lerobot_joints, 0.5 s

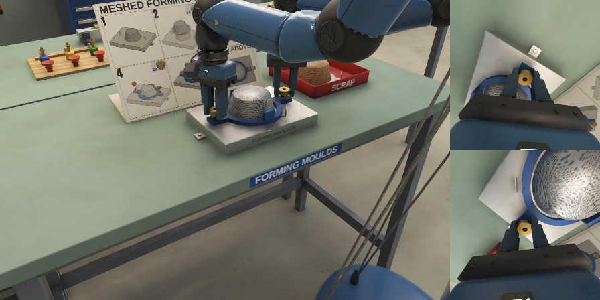R joints -18 0 96 0 -96 80, 421 -107 60, 0 0 -100, 89 46 0, 28. L joints -18 17 74 0 -91 -80, 520 72 61, 0 0 -100, 99 -15 0, 28. Torso joints 845. Base. Camera 87 752 478, 43 -72 -55, -86 -50 -2
{"right_j1.pos": -17.6, "right_j2.pos": 0.1, "right_j3.pos": 96.0, "right_j4.pos": 0.0, "right_j5.pos": -96.1, "right_j6.pos": 80.3, "right_grip.pos": 30, "left_j1.pos": -18.2, "left_j2.pos": 17.5, "left_j3.pos": 73.9, "left_j4.pos": 0.0, "left_j5.pos": -91.3, "left_j6.pos": -80.3, "left_grip.pos": 30, "t1.pos": 845.0, "forward.pos": 0.0, "left.pos": 0.0, "turn_left.pos": 0.0}

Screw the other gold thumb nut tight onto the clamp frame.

{"right_j1.pos": -17.6, "right_j2.pos": 0.2, "right_j3.pos": 95.9, "right_j4.pos": 0.0, "right_j5.pos": -96.1, "right_j6.pos": 145.4, "right_grip.pos": 0, "left_j1.pos": -18.2, "left_j2.pos": 17.6, "left_j3.pos": 73.5, "left_j4.pos": 0.0, "left_j5.pos": -91.2, "left_j6.pos": -145.4, "left_grip.pos": 0, "t1.pos": 845.0, "forward.pos": -0.1, "left.pos": 0.0, "turn_left.pos": 0.0}
